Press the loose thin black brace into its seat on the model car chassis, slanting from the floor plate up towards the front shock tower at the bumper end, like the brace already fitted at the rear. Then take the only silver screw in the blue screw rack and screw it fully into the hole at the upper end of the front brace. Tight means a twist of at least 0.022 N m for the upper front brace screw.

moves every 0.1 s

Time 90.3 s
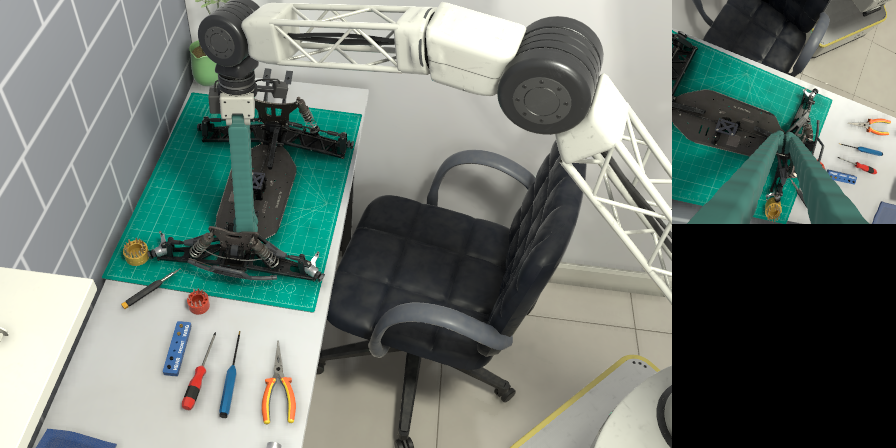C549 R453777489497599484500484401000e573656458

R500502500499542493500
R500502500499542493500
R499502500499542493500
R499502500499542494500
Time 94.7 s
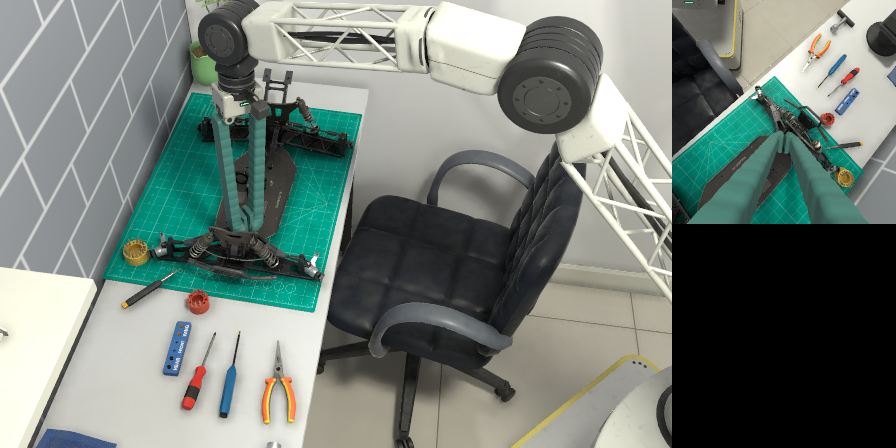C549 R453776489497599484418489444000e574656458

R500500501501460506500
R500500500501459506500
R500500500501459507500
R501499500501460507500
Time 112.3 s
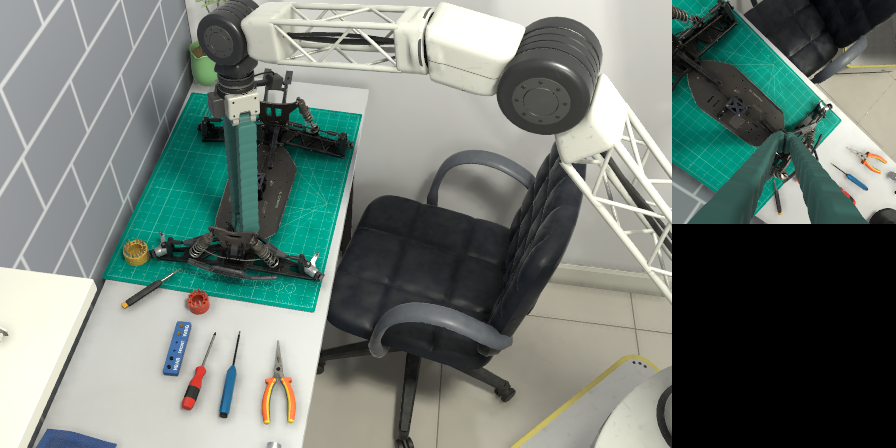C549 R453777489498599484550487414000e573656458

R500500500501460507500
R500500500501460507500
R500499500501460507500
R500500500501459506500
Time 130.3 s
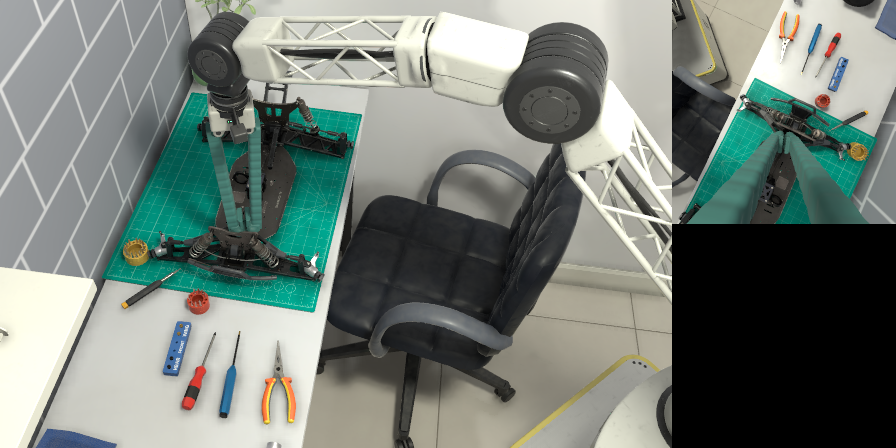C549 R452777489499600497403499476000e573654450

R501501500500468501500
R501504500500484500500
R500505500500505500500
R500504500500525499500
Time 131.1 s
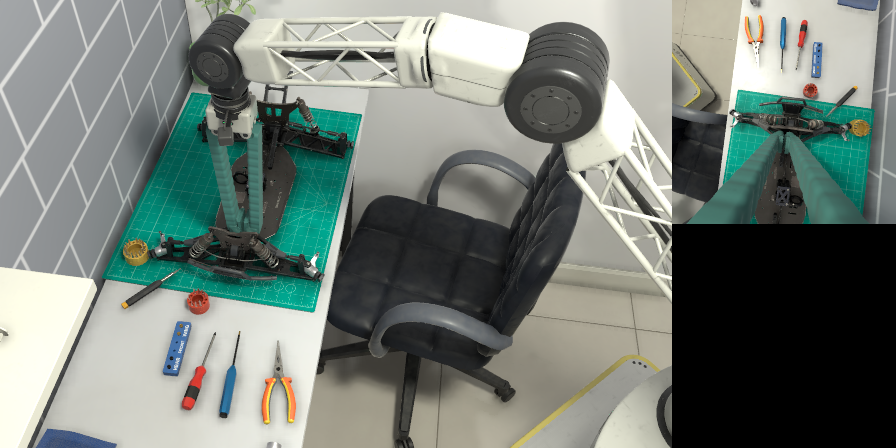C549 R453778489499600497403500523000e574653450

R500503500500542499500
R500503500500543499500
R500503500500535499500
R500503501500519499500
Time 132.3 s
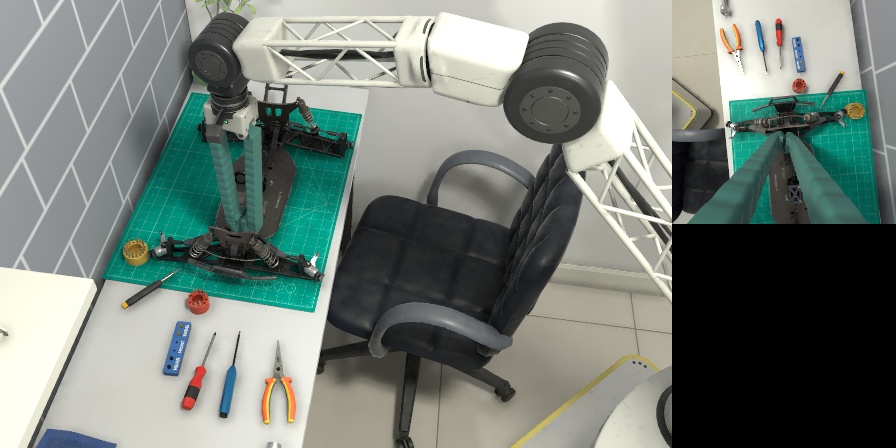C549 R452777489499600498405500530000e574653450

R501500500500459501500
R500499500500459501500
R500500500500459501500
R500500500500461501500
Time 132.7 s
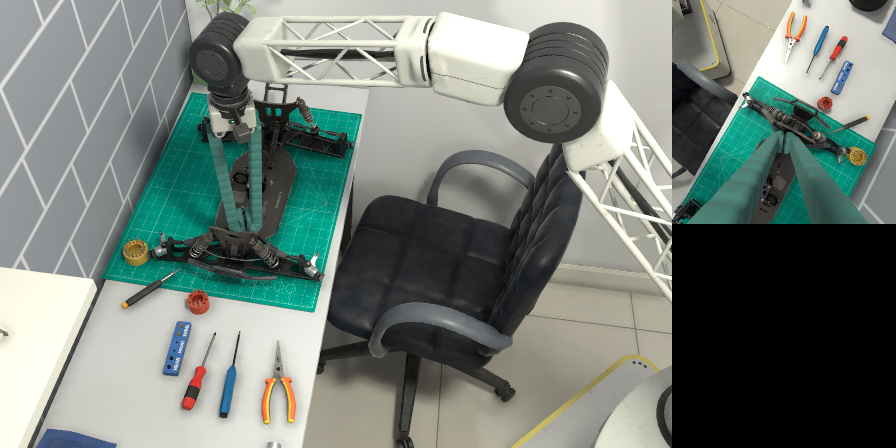C549 R453777489499600497405499470000e574653450

R500502500500474501500
R500505500500492500500
R500504500500514499500
R500504500500531499500
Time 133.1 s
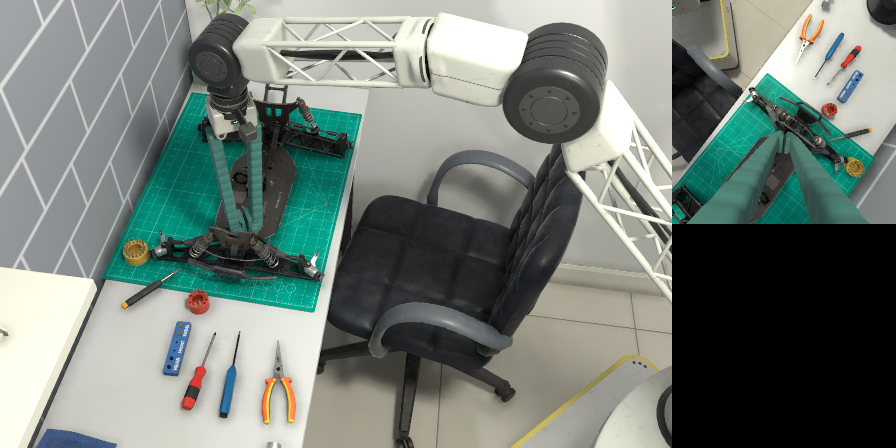C549 R452778489500600497405499469000e573654450

R500503500500540499500
R500503500500542499500
R500503500500542499500
R500503500500543499500
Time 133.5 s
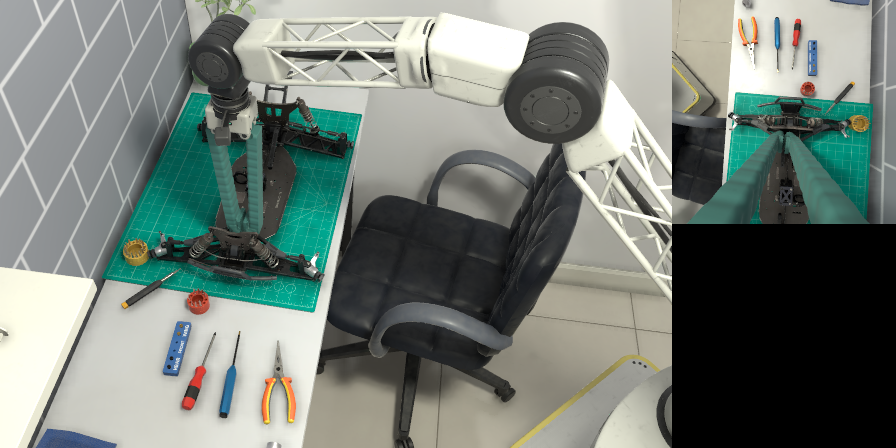C549 R453778489499600498404500529000e574653450

R500503500500543499500
R500503500500541499500
R500500500500528499500
R500498501
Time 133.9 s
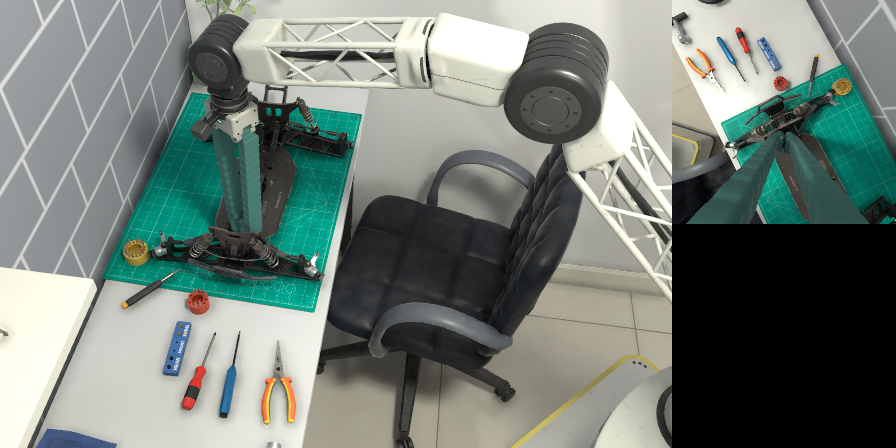C549 R453778489500600498428501569000e574653450

R500498501500490500500
R500498500500471501500
R500499500500461501500
R500499500500459501500
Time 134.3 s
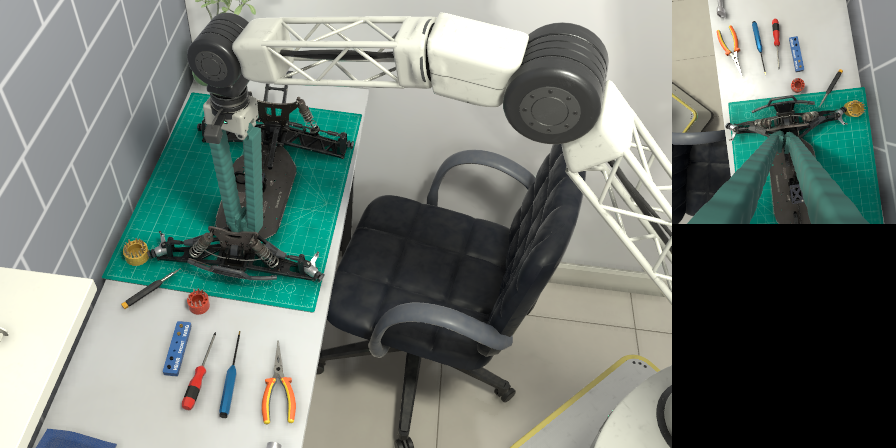C549 R452777489500600498406500533000e573654450

R500500500500459501500
R500500500500459501500
R500500500500459501500
R501499500500460501500
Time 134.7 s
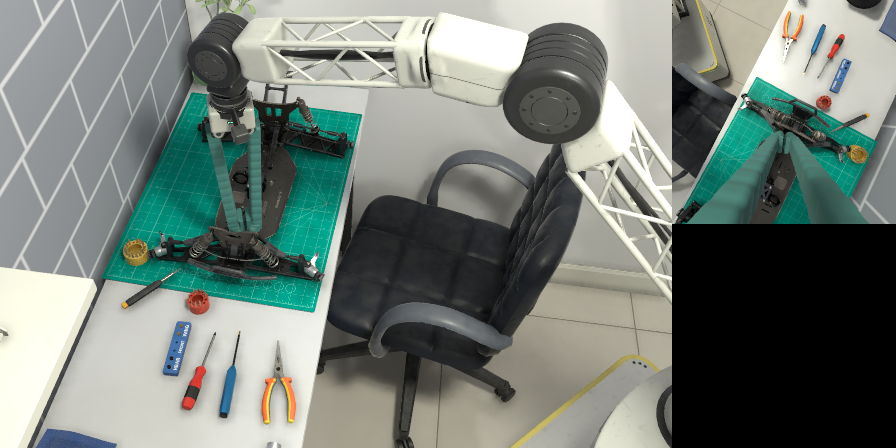C549 R452777489500600498404499473000e573654450

R501501500500471501500
R500504500
R500505500500510500500
R500504500500529499500
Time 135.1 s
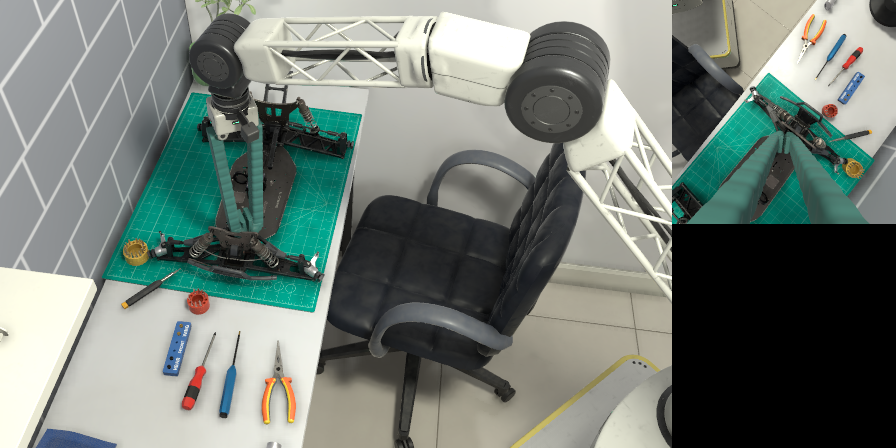C549 R453777489499600497406498467000e574653450

R500504500500539499500
R500504500500542499500
R500503500499542499500
R499503501499542499500
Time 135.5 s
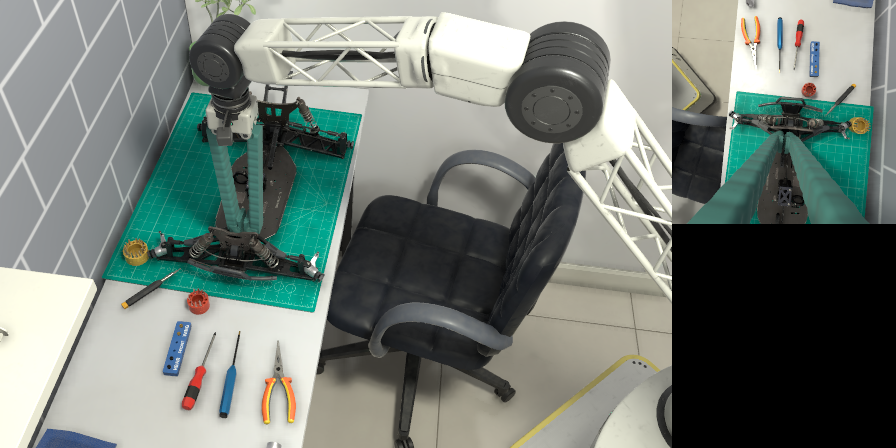C549 R453778489499600497403500526000e574653450

R499503501500542499500
R500503500500542498500
R500501500500532499500
R500499500500515500500
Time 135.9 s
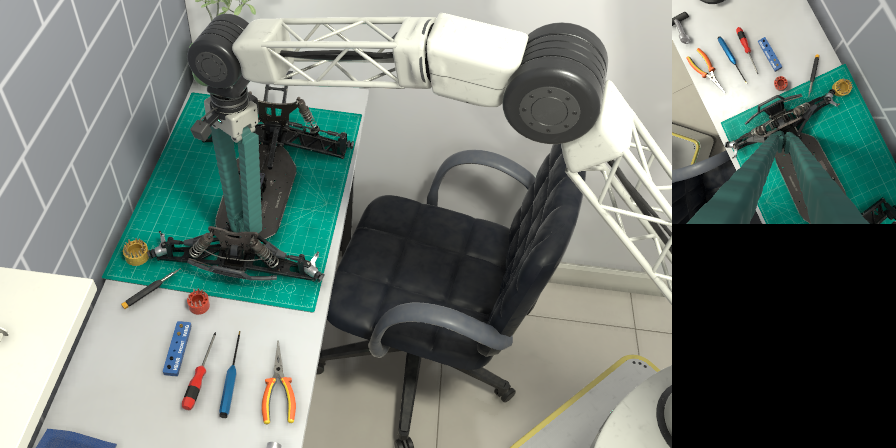C549 R453777489500600497428501569000e573654450

R500497500500494500500
R500498500500474501500
R500499500500463501500
R500499500500460501500
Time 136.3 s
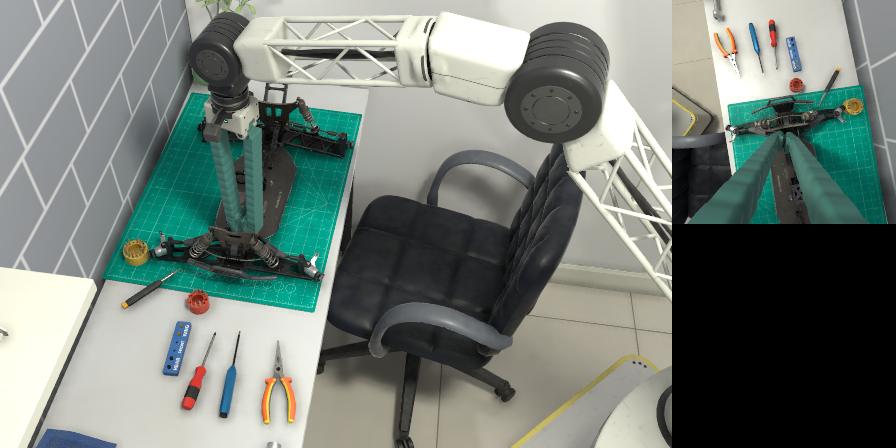C549 R453777489499600497407500536000e574653450

R500501500500459501500
R501500500500459501500
R500499500500459501500
R500499500500459501500
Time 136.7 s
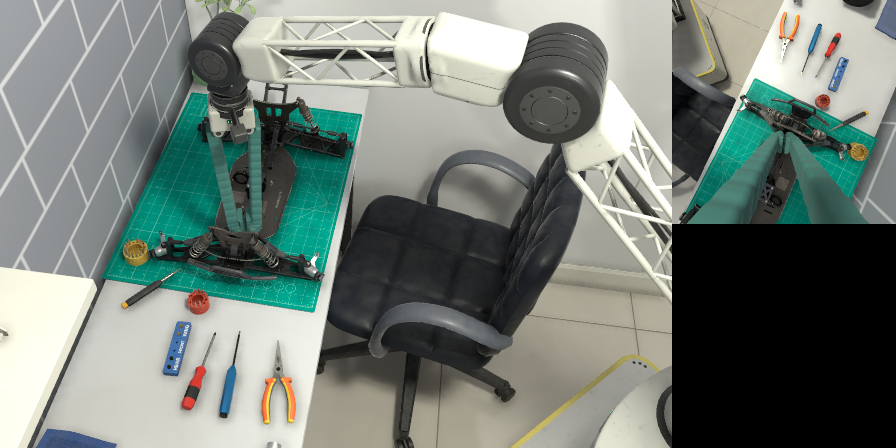C549 R452777489500600497403499476000e573654450

R500501500500468501500
R501504500500484501500
R500505500500505500500
R500503501500525499500
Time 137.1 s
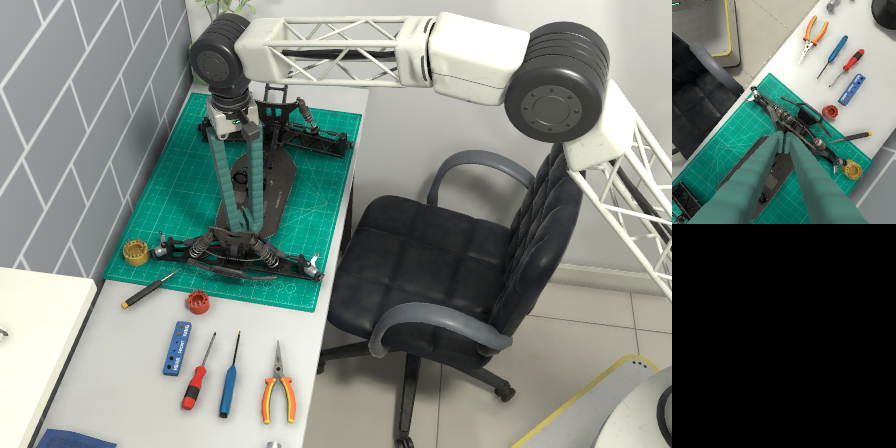C549 R453778489499600497407498465000e574653450

R500504500500537498500
R500503500500542499500
R500503500500543499500
R500503501500542499500
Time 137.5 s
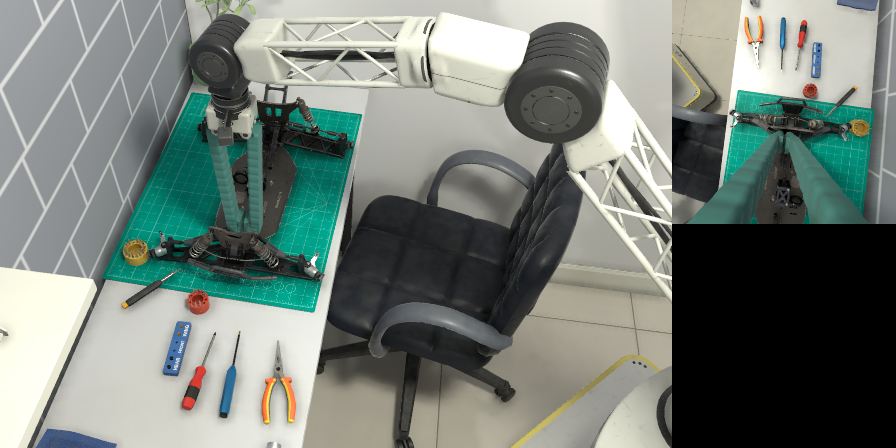C549 R453778489499600497403500523000e574653450

R500503501500542499500
R500503501500543499500
R500503501500535499500
R500503501500518499500
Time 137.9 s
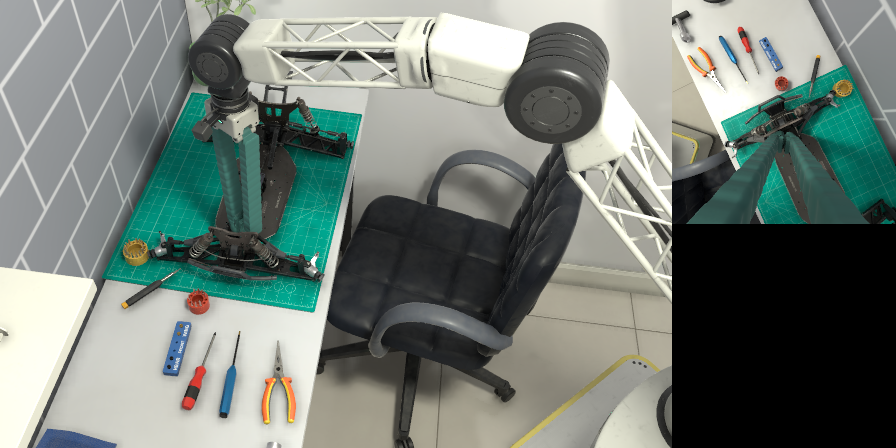C549 R453778489499600498425501566000e574653450

R500503501500506500500
hold
hold
R500500501
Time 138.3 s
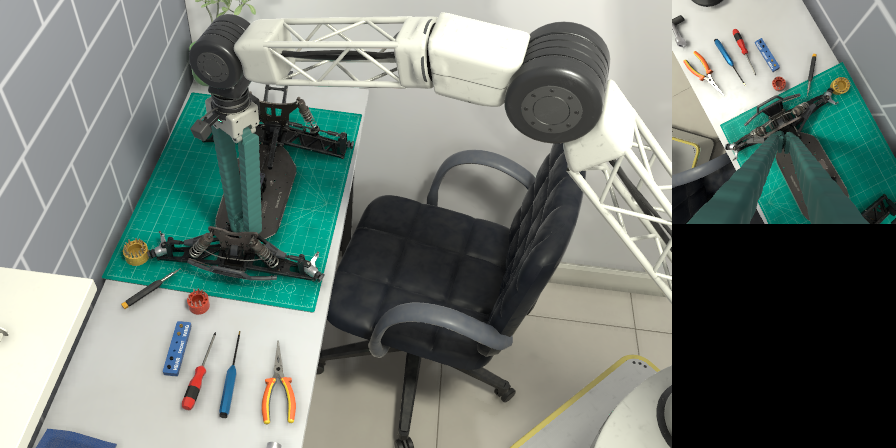C549 R453778489499600497429501570000e574653450

R500498501500498500500
R500498500500484500500
R500498500500468501500
R500499500500460501500
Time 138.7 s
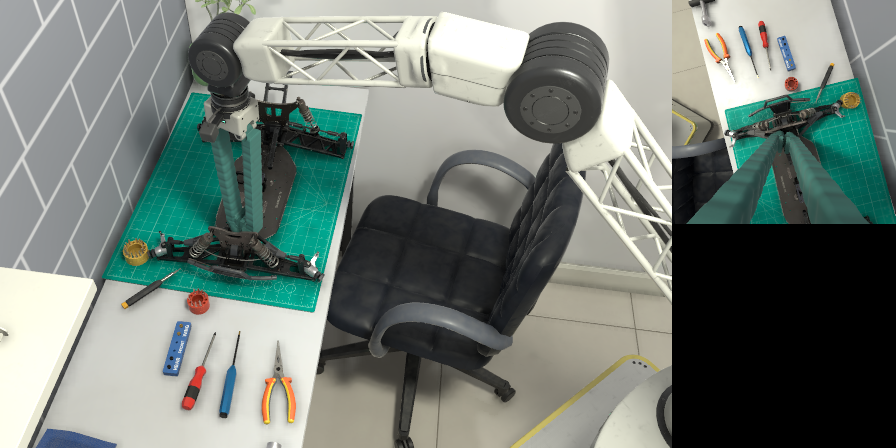C549 R453777489499600497410501544000e574653450

R500499500500459501500
R500500500500459501500
R501500500500459501500
R501500500501459501500
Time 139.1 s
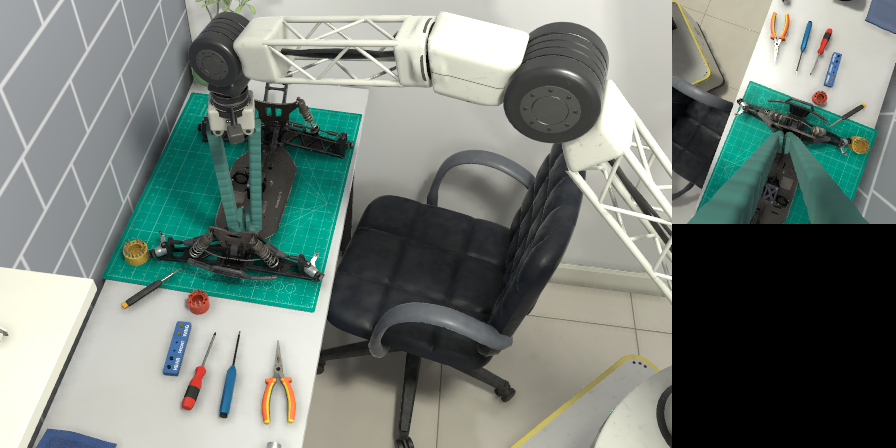C549 R453777489499600497401499485000e574653450

R500500500501461501500
R500502500500474501500
R500505501500492500500
R500504500500514499500
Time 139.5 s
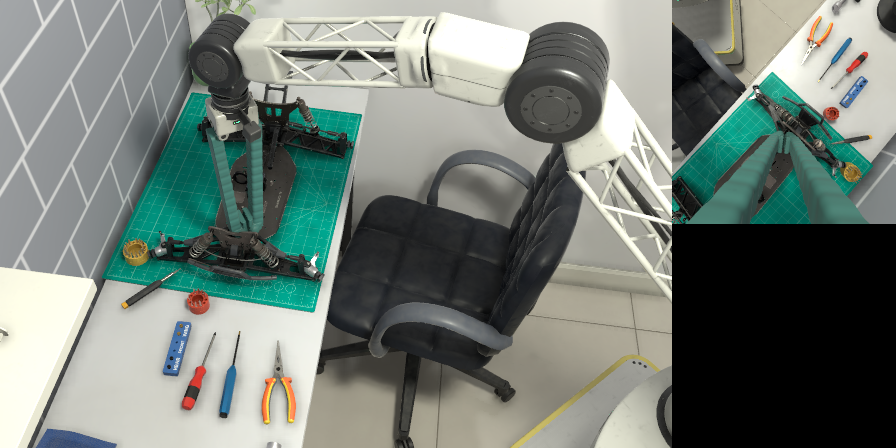C549 R453778489499600498409498459000e574653450

R500504500500532499500
R500503500500540499500
R500503500500542499500
R500503500499542499500
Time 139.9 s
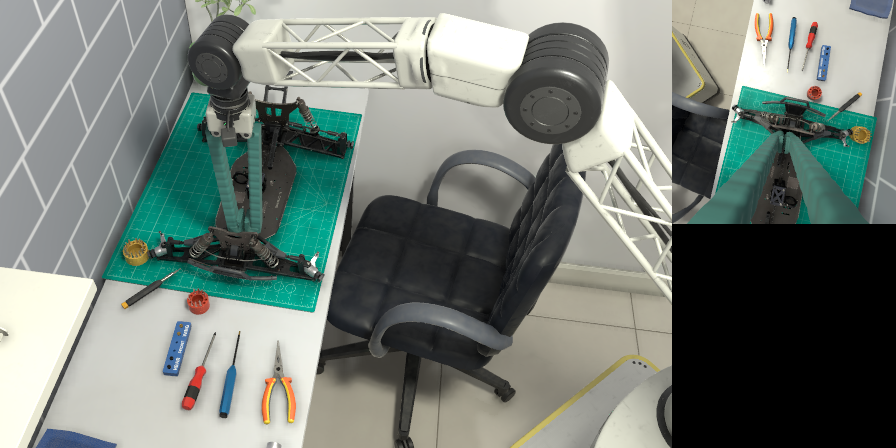C549 R453778489500600498401500514000e573653450

R500503501499542499500
R500503501500542499500
R500503501500542499500
R500501500500529499500
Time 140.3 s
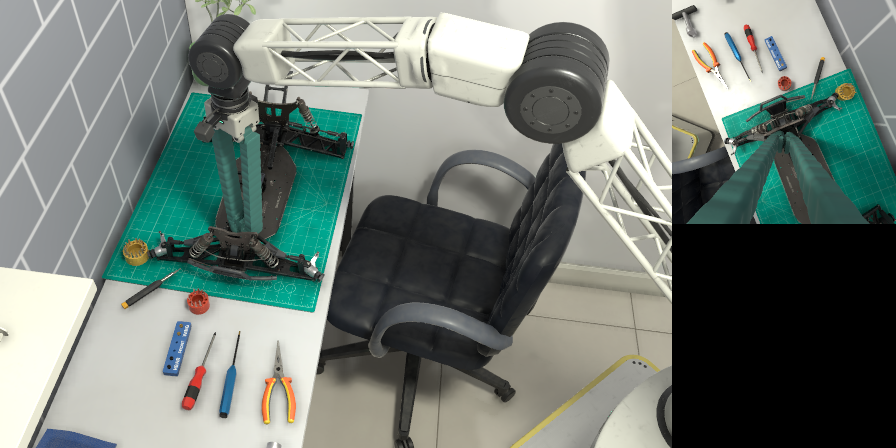C549 R453778489499600497425501566000e574653450

R500498501
R500498500500490500500
R500498500500471501500
R500499500500461501500
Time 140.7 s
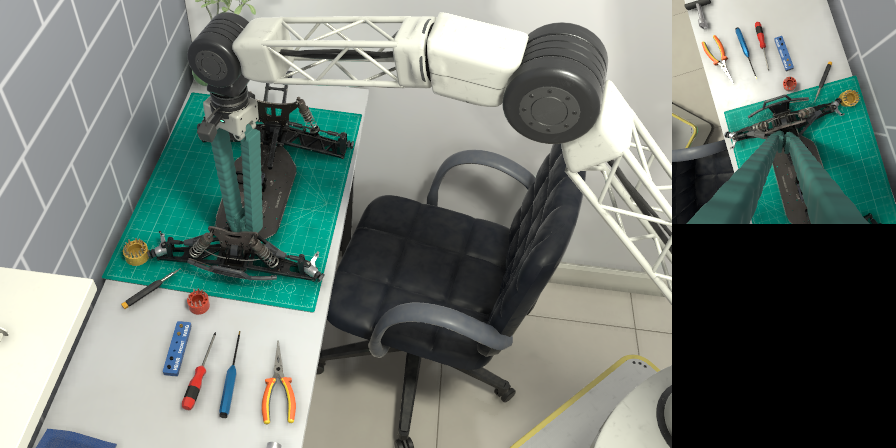C549 R453777489500600497412501547000e573654450

R500499500500459501500
R500500500500459501500
R501500500500459501500
R501500500500459501500
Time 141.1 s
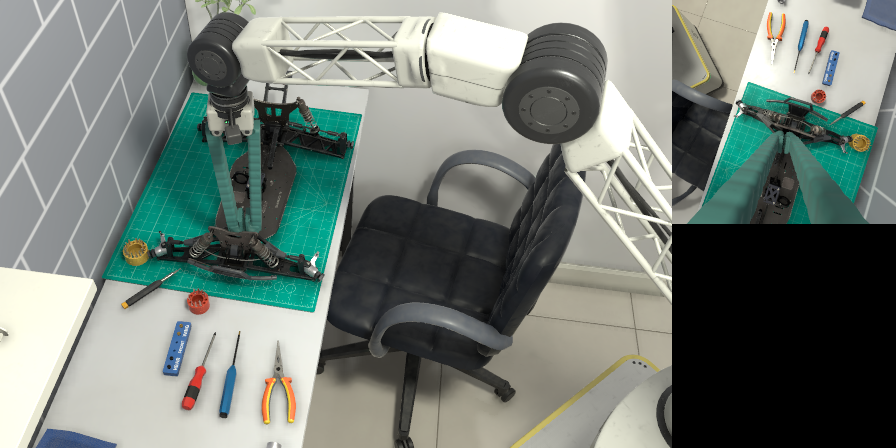C549 R453777489500600497401500488000e573654450

R500499500500459501500
R500501500500471501500
R500505500
R500504500500510500500
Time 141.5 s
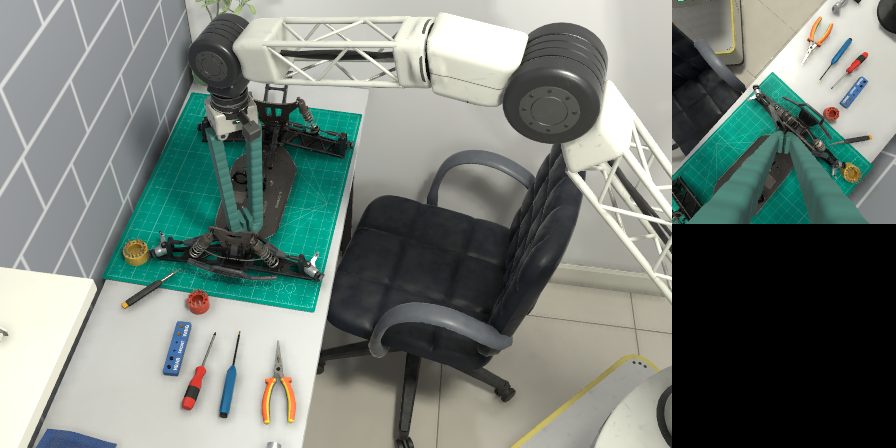C549 R453778489500600497410498456000e573654450

R500503500500528499500
R500503500500539499500
R500503500500542499500
R500503500500542499500
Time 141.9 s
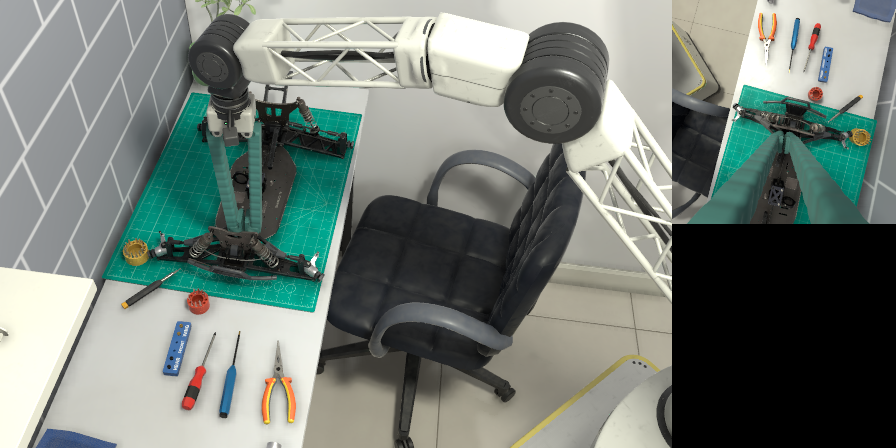C549 R453778489499600497400499503000e574653450

R500503500500542499500
R500503501500543499500
R500503501499542499500
R500501501499532499500
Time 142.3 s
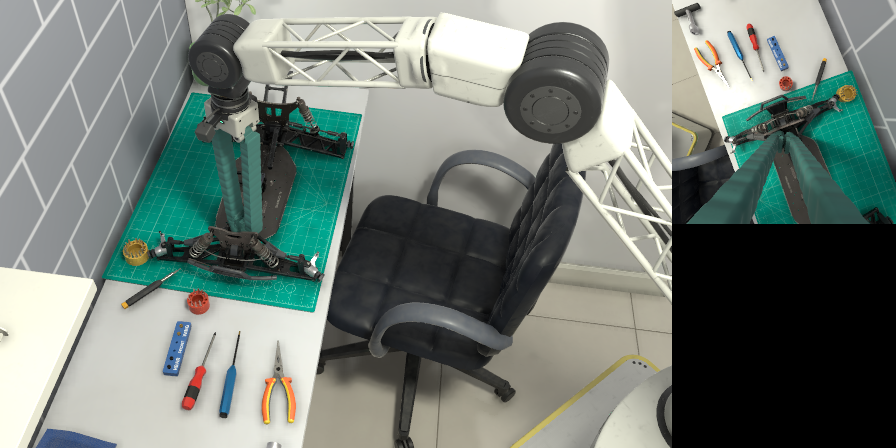C549 R453778489499600497424502564000e574653450

R500498501
R500497500501494500500
R500497500501474501500
R500499500500463501500
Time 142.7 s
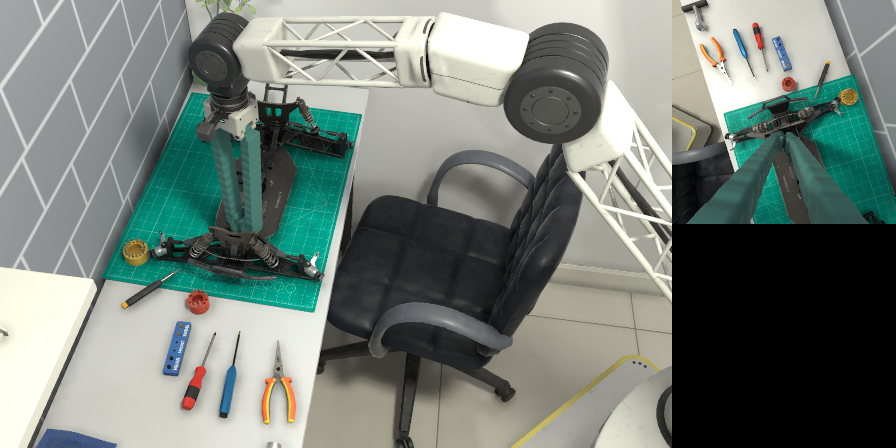C549 R453777489499600497413501550000e574653450

R500500501500460501500
R500500500500459501500
R501499500500459501500
R501500500500459501500
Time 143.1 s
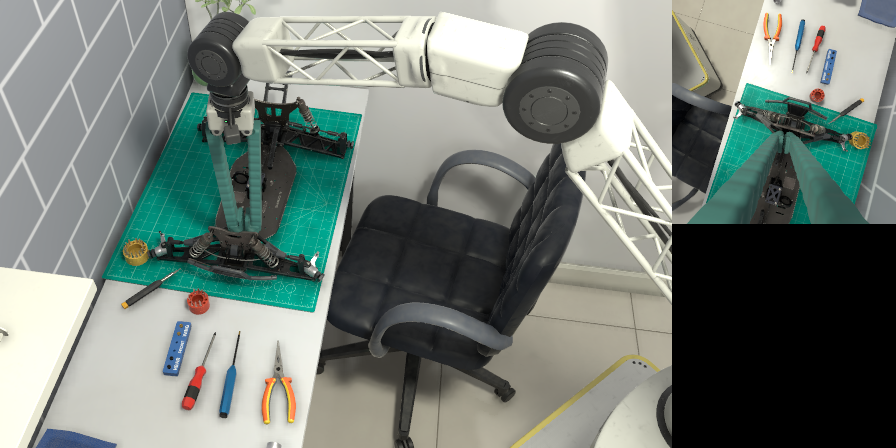C549 R453777489500600497400499491000e573654450

R500500500500459501500
R500501500500468501500
R500504500500484501500
R500504500500505500500
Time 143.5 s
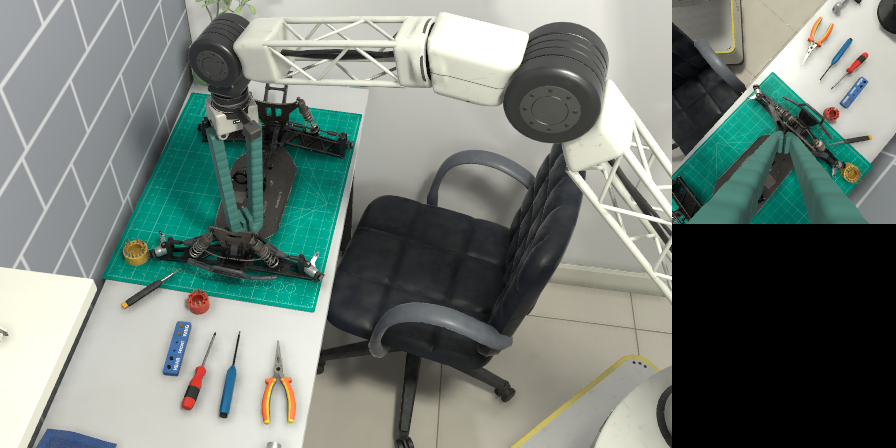C549 R453778489499600497410498457000e574653451

R500504500500525499500
R500504500500538499500
R500503500500542499500
R500503500500542499500
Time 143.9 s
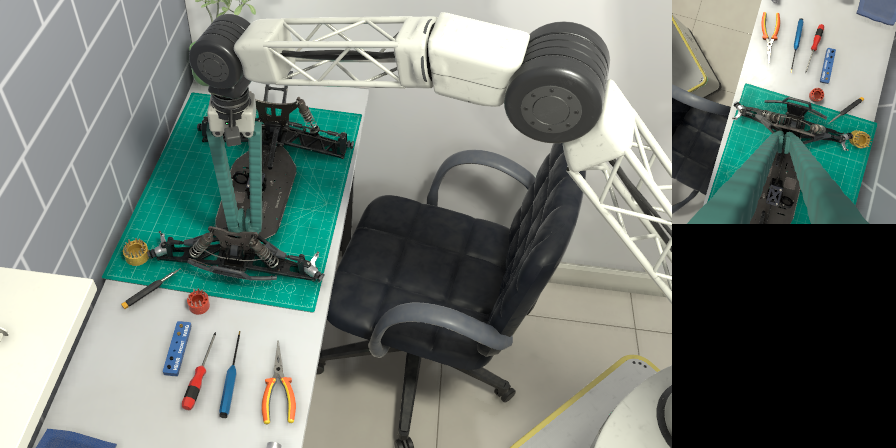C549 R453778489499600497400499508000e574653450

R500503500500542498500
R500503500500543499500
R500503500500543499500
R500502501500535499500
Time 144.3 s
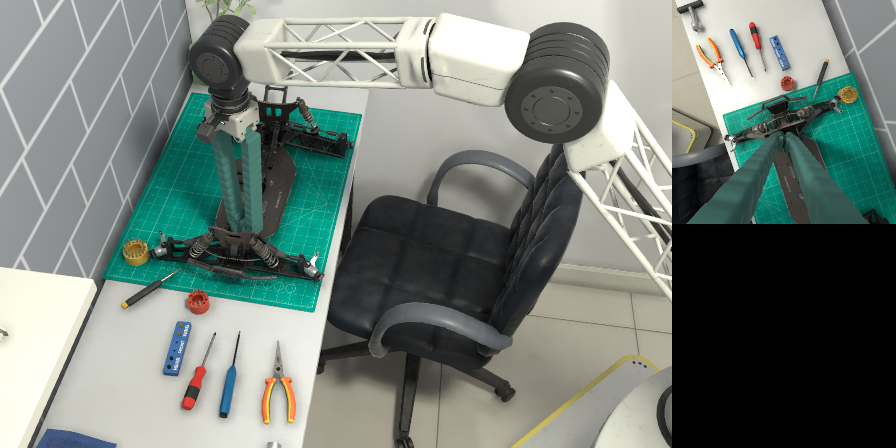C549 R453778489500600498422501563000e574653450

R500503501499518499500
R500503501500506500500
hold
R500503500
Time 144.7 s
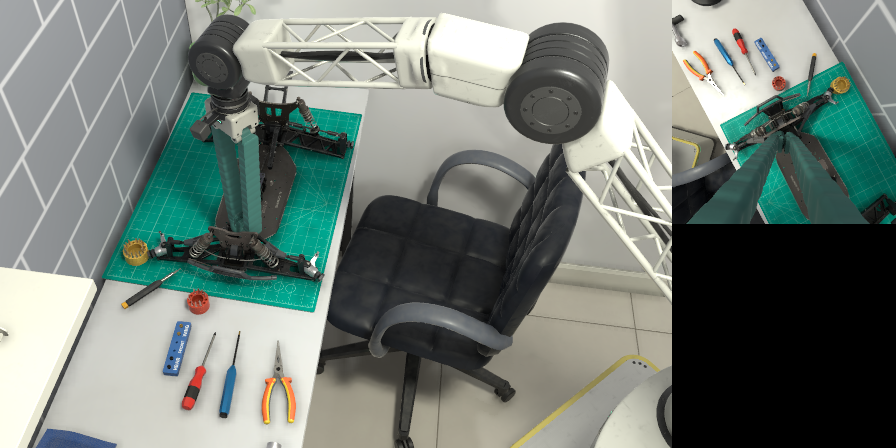C549 R453778489500600498429501570000e574653450

R500502500
R500499500
R500498501500494500500
R500498501500478501500
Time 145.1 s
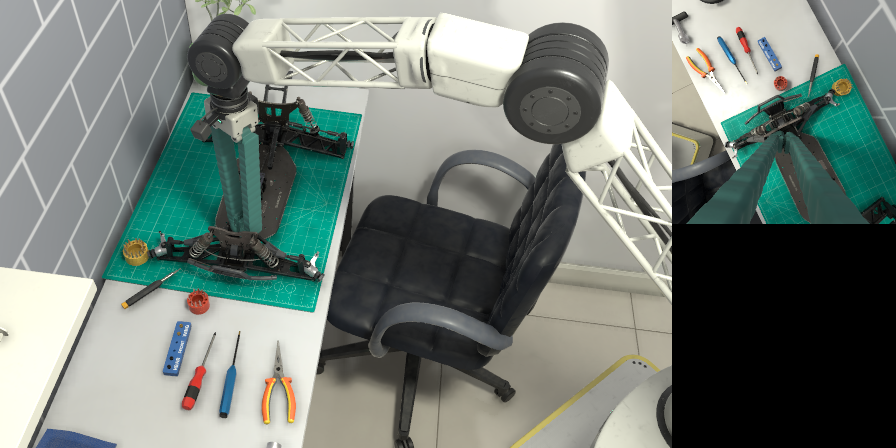C549 R453777489500600498423501564000e573653450

R500498500500465501500
R500499500500460501500
R500500500500459501500
R500500500500459501500
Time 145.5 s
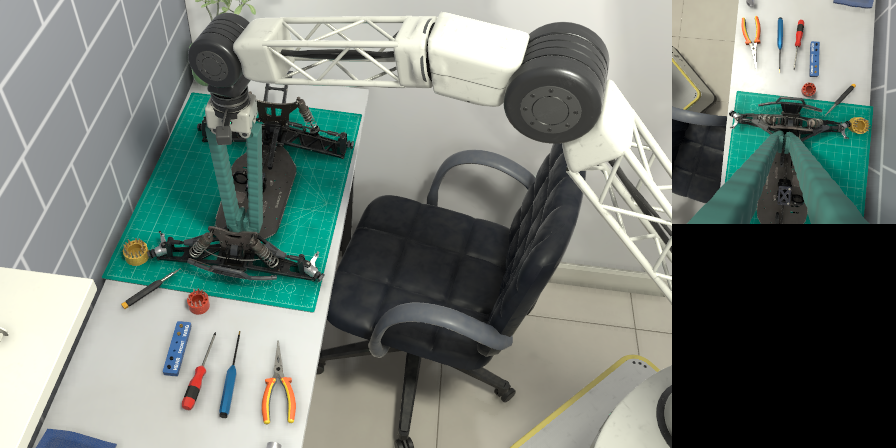C549 R453777489499600497402500518000e574653450

R500499500500459501500
R500500500500459501500
R501501500500464501500
R501503500500479500500
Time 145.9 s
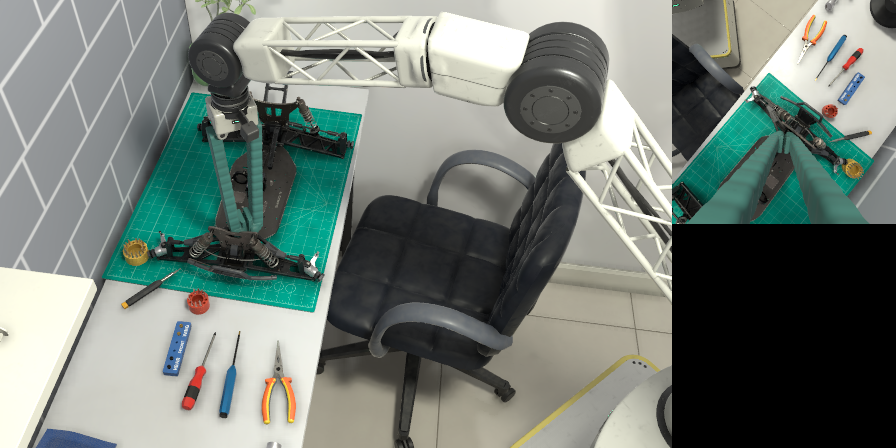C549 R453777489499600497409498458000e574653450

R500504500500498500500
R500504500500520499500
R500504500500535499500
R500504500500541499500
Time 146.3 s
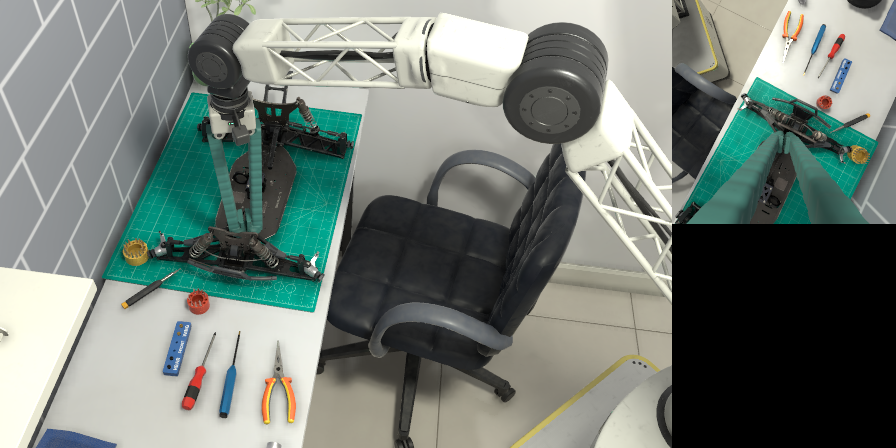C549 R453778489500600497402499480000e573654450

R500503500500542499500
R500503501500543499500
R500503501500543499500
R500503501500542499500
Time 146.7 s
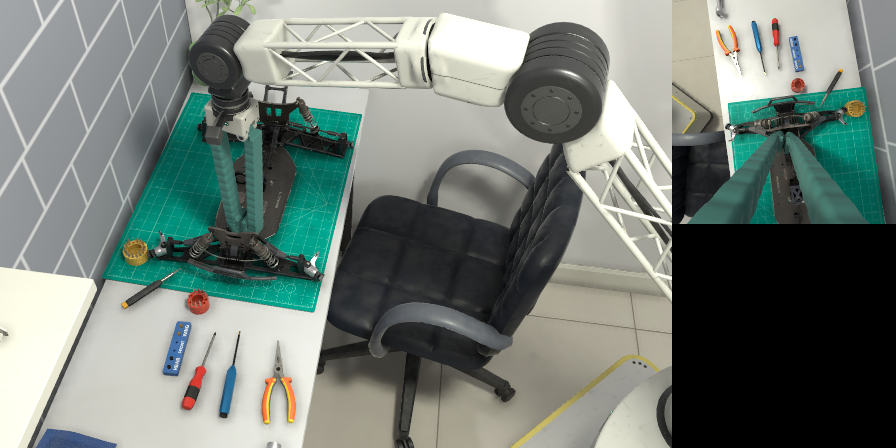C549 R453778489499600498412501547000e574653450

R500502501500538499500
R500500501500524499500
R500498501500506500500
R500498500500484501500
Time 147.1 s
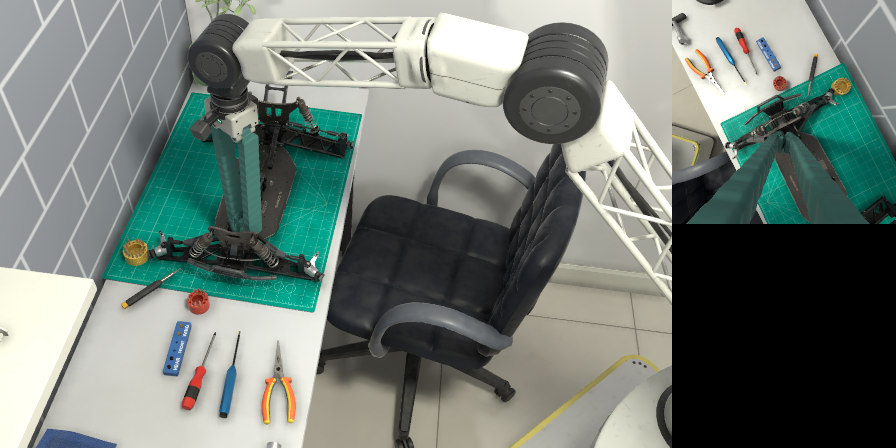C549 R453778489500600498427501569000e574653450

R500498500500467501500
R500500500500460501500
R500500500500459501500
R500499500500459501500
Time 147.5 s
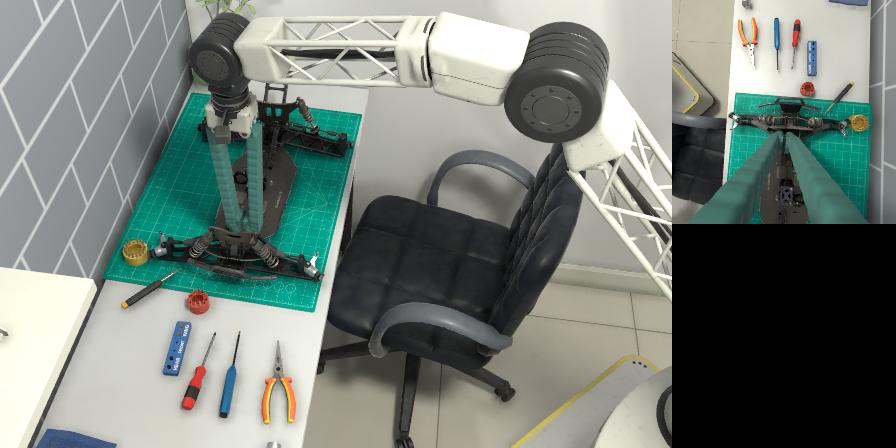C549 R453777489499600497401500514000e574653450

R500500500500459501500
R500500500500459501500
R500499500500462501500
R500502500500476501500
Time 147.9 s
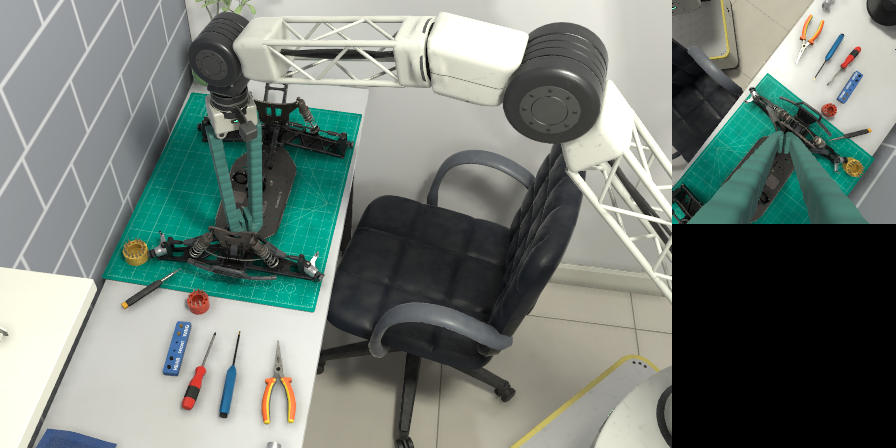C549 R452777489499600497409498459000e573654450

R501505500500494500500
R501504500500515499500
R500503500500532499500
R500503500500541499500
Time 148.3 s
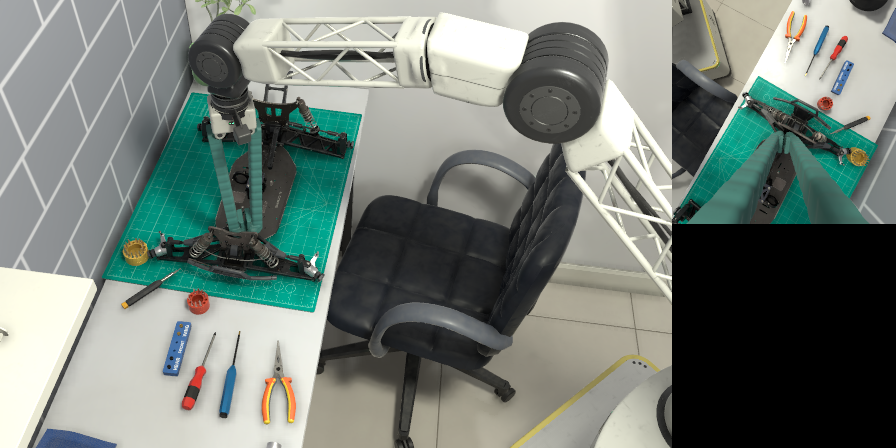C549 R453778489499600497401499485000e573654450

R500503500500542499500
R500503500500542499500
R500503500500542499500
R500503501500543498500
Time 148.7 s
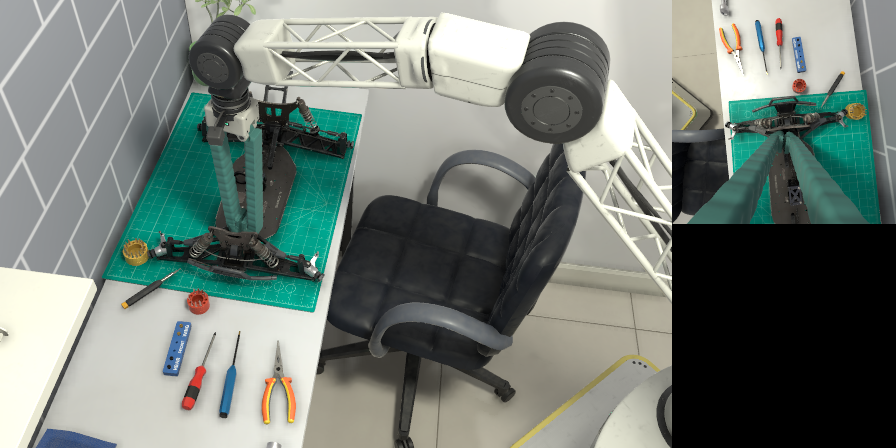C549 R452778489499600498410500544000e574653450

R500503501499541498500
R501501501500527499500
R501498501500509500500
R501498500500487501500
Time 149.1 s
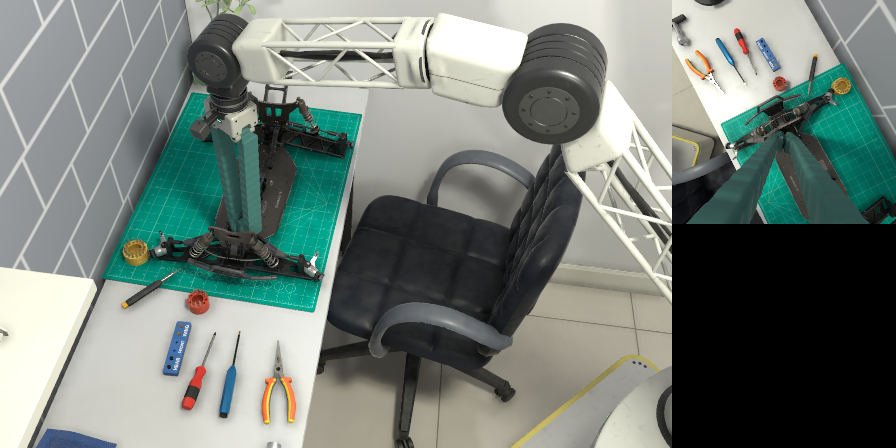C549 R453778489500600497428502569000e573654450

R500498500500470501500
R500498500500461501500
R500500500500459501500
R500500500500459501500
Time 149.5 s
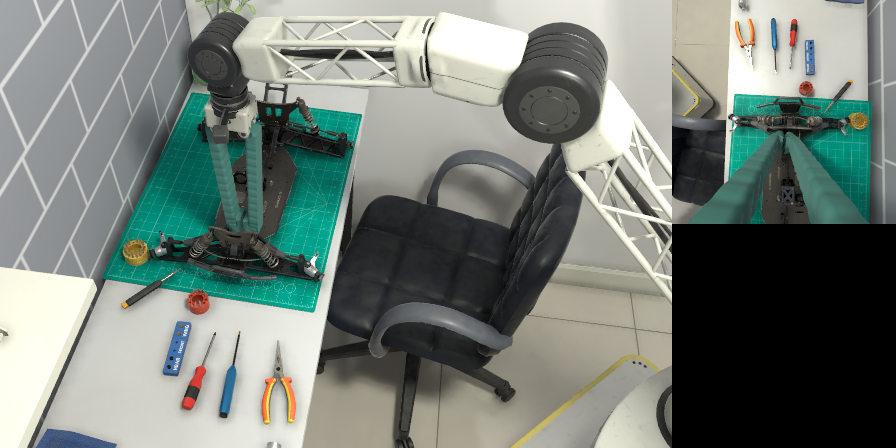C549 R453777489500600497401500517000e573654451

R500500500500459501500
R500500500500459501500
R501499500500460501500
R501502500501473501500
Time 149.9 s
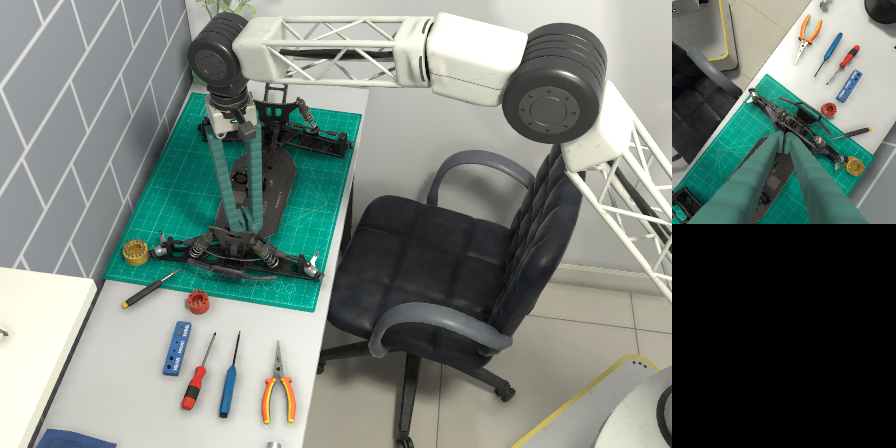C549 R453777489500600497408499460000e573654451

R500505500
R500504500500512500500
R500504500499530499500
R500504501500539499500
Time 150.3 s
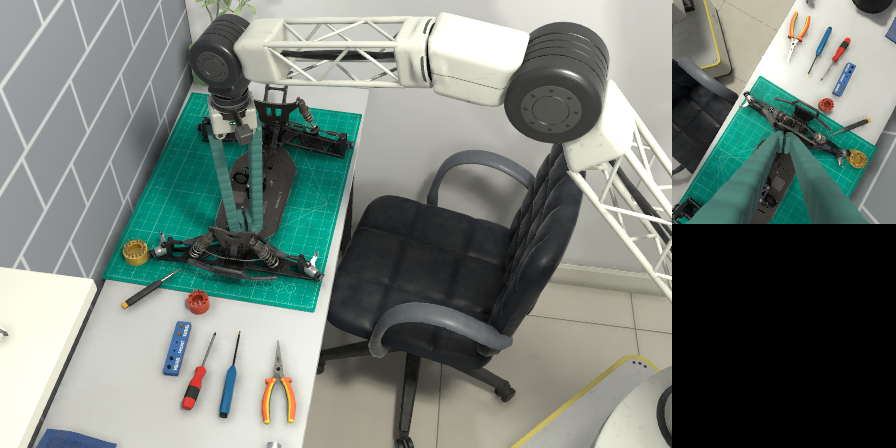C549 R453778489499600497403499475000e574653450

R500504501500542499500
R500503501500543499500
R500503501499543499500
R500503501500542499500
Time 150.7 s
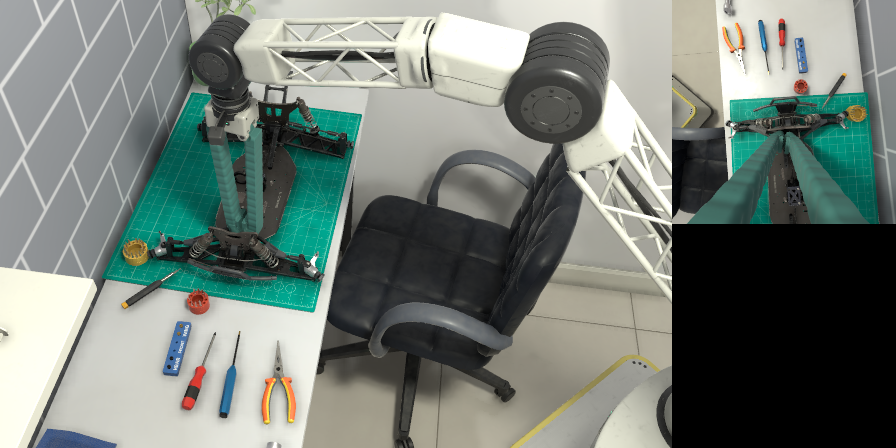C549 R453778489499600497406500535000e574653450

R500503501500542498500
R500503500500530499500
R500503501500514500500
R501503501500504500500
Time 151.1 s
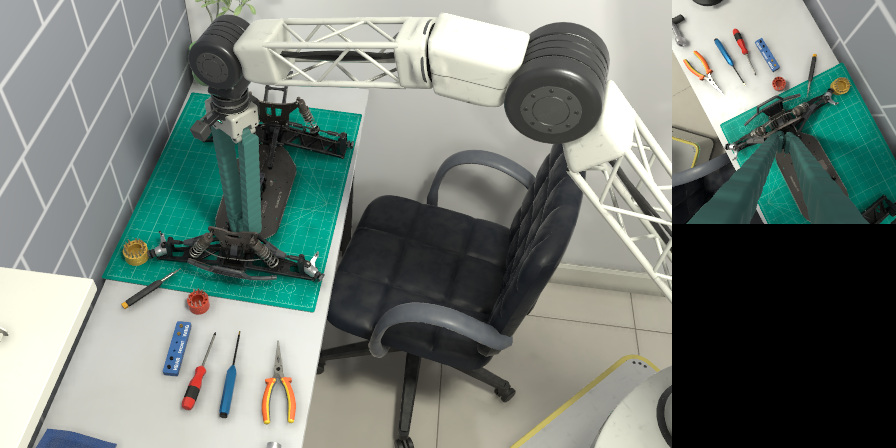C549 R452778489499600498428501570000e574653450

hold
hold
R501501501
R501498501
R500498501500489500500
